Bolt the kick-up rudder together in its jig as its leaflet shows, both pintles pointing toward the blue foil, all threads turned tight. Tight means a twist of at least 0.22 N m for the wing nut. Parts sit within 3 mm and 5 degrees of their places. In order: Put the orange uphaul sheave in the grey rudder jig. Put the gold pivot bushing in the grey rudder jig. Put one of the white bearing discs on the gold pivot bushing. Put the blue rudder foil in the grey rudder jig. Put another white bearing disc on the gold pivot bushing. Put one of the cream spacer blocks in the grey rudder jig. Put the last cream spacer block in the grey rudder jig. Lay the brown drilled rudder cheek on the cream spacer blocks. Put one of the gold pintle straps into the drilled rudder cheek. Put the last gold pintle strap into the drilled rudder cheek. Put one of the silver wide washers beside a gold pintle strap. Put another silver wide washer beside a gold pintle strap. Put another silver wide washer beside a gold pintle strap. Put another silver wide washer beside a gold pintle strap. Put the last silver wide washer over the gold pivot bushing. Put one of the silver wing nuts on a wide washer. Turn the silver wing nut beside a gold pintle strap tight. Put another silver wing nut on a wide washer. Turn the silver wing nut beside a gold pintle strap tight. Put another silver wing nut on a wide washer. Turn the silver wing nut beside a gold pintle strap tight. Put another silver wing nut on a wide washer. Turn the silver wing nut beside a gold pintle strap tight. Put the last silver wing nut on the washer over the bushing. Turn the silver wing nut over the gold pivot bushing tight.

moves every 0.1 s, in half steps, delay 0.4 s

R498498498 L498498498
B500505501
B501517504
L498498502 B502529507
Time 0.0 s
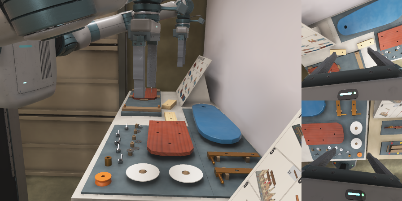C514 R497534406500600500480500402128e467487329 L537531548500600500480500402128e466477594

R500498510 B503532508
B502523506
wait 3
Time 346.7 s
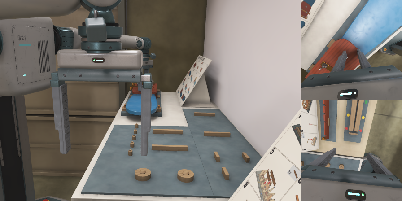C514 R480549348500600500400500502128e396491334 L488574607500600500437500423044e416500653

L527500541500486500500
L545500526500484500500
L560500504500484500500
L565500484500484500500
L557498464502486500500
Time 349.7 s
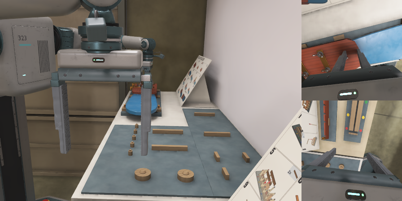C514 R480549349500600500400500502128e397491334 L495575607500600500490500400043e422501651

L500498548500484500500
L524500547500484500500
L547500538500486500500
L555500526500486500500
L537498519
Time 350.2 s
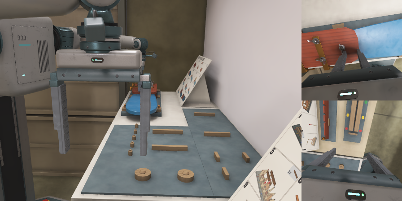C514 R480549348500600500400500502128e396491334 L485575609500600500500500400042e412500654

L511498514
L494498512
hold
hold
L496498500500500500460
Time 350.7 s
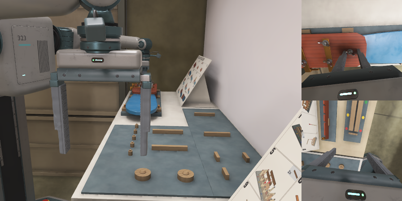C514 R480549348500600500400500502128e397491334 L491575616500600499510499400043e415501653

L498498498500500500460
L498498498500500500465
hold
L498498500500508500500
L498498500500546500500
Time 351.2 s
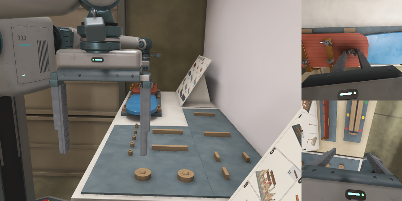C514 R480549348500600500400500502128e396491334 L491575618500600500511500401036e413501653

L498498500500590500500
L498498500500628500500
L496498498500646500500
L496498498500654500500e506504500
L496498498500658500500
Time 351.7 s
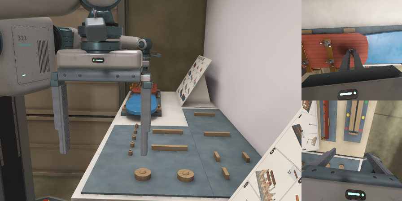C514 R480549348500600500400500502128e397491334 L491575617500600500506500400014e414501653

L496498498500660500500
L496498498500660502500
L496498498500662502500
L496498498500662502500e508504500
L496498498500664502500
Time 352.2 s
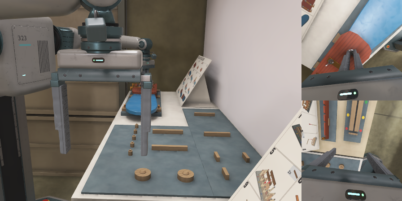C514 R480549348500600500400500502128e397491334 L491575618500600500433500426014e414500653

L496498496500658500500
L496498496500622500500
hold
hold
hold
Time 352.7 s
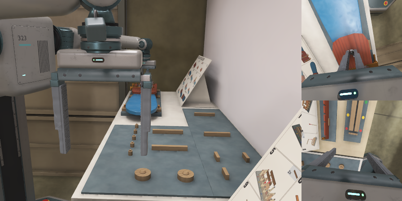C514 R480549348500600500400500502128e397491334 L491575618500600500401500517019e414500653

L496498496500516502500
hold
hold
L496498496500514500518
hold
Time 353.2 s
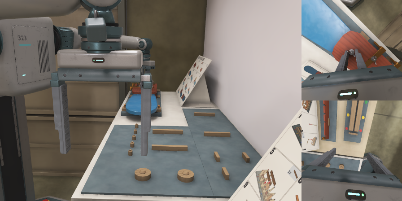C514 R480549348500600500400500502128e397491334 L491575618500600501427500568027e414500653

hold
hold
L498494500
L498478500
L496454500
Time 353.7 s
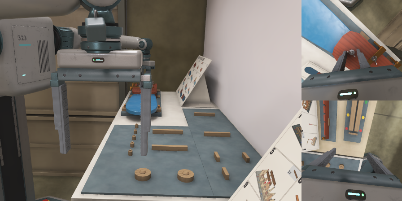C514 R480549348500600500400500502128e396491334 L491575617500600500429499570045e414500653

L490424494
L479402481500500500540
L459392463500500500540e494504502
L442394446500500500540
L430404435500500500540
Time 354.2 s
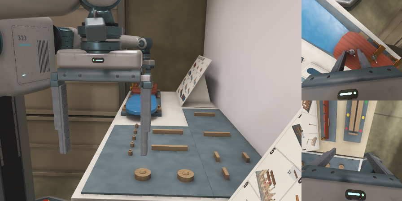C514 R480549348500600500400500502128e396491334 L491573617500600501431499573045e414500653

L428416435500500502529
L440434446
L453452460
L471470475
hold
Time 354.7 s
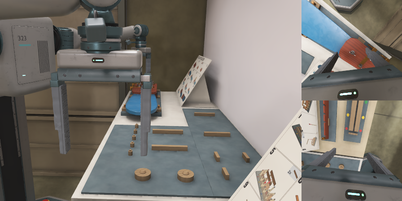C514 R480549348500600500400500502128e397491334 L484554611501600501431500573126e411500654

hold
hold
hold
hold
hold
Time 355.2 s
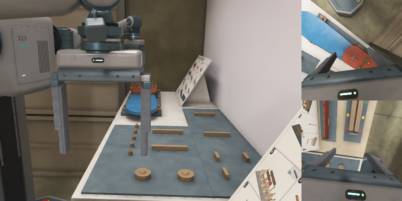C514 R480549348500600500400500502128e397491334 L476545603500600501431499573128e411500654

hold
hold
hold
hold
hold
